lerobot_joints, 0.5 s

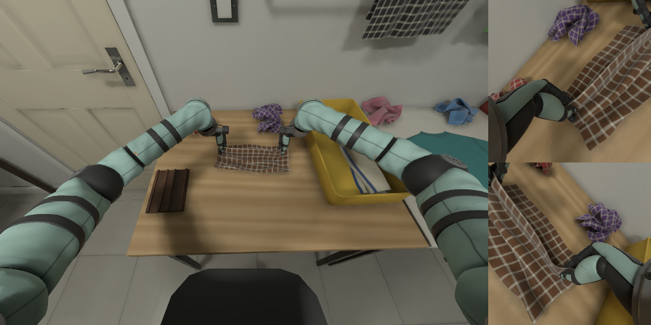R joints 65 43 -57 78 89 -82 62, 573 -145 37, -35 8 -93, 93 18 -33, 0, tips 13 36 104, 18 41 105, 3 37 105. L joints 62 29 -45 74 81 -91 65, 576 81 37, -35 -11 -93, -92 20 33, 0, tips 13 -43 102, 19 -45 106, 4 -30 100. Torso joints 235. Base. Head 0 46. Camera 144 0 550, 59 0 -81, 0 -100 0
{"right_j1.pos": 65.2, "right_j2.pos": 42.6, "right_j3.pos": -56.8, "right_j4.pos": 78.4, "right_j5.pos": 89.0, "right_j6.pos": -81.9, "right_j7.pos": 62.1, "right_grip.pos": 0, "right_thumb_x.pos": 12.6, "right_thumb_y.pos": 36.4, "right_thumb_z.pos": 104.2, "right_index_x.pos": 18.5, "right_index_y.pos": 41.0, "right_index_z.pos": 105.2, "right_middle_x.pos": 3.1, "right_middle_y.pos": 37.2, "right_middle_z.pos": 105.1, "left_j1.pos": 61.9, "left_j2.pos": 29.1, "left_j3.pos": -44.7, "left_j4.pos": 73.5, "left_j5.pos": 81.0, "left_j6.pos": -91.4, "left_j7.pos": 64.5, "left_grip.pos": 0, "left_thumb_x.pos": 13.0, "left_thumb_y.pos": -42.9, "left_thumb_z.pos": 101.7, "left_index_x.pos": 18.9, "left_index_y.pos": -45.3, "left_index_z.pos": 106.4, "left_middle_x.pos": 4.4, "left_middle_y.pos": -29.7, "left_middle_z.pos": 100.4, "t1.pos": 234.9, "forward.pos": 0.0, "left.pos": 0.0, "turn_left.pos": 0.0, "pan.pos": -0.1, "tilt.pos": 45.8}

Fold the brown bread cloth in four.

{"right_j1.pos": 67.3, "right_j2.pos": 38.7, "right_j3.pos": -56.7, "right_j4.pos": 69.0, "right_j5.pos": 91.4, "right_j6.pos": -82.7, "right_j7.pos": 56.9, "right_grip.pos": 0, "right_thumb_x.pos": 17.4, "right_thumb_y.pos": 68.9, "right_thumb_z.pos": 84.7, "right_index_x.pos": 14.0, "right_index_y.pos": 16.7, "right_index_z.pos": 90.7, "right_middle_x.pos": 5.3, "right_middle_y.pos": 26.0, "right_middle_z.pos": 97.7, "left_j1.pos": 65.1, "left_j2.pos": 25.6, "left_j3.pos": -44.4, "left_j4.pos": 63.2, "left_j5.pos": 82.3, "left_j6.pos": -90.5, "left_j7.pos": 59.1, "left_grip.pos": 0, "left_thumb_x.pos": 17.1, "left_thumb_y.pos": -67.7, "left_thumb_z.pos": 85.2, "left_index_x.pos": 14.9, "left_index_y.pos": -18.1, "left_index_z.pos": 91.6, "left_middle_x.pos": 4.9, "left_middle_y.pos": -26.9, "left_middle_z.pos": 98.3, "t1.pos": 234.9, "forward.pos": 0.0, "left.pos": 0.1, "turn_left.pos": 0.0, "pan.pos": -0.1, "tilt.pos": 45.8}
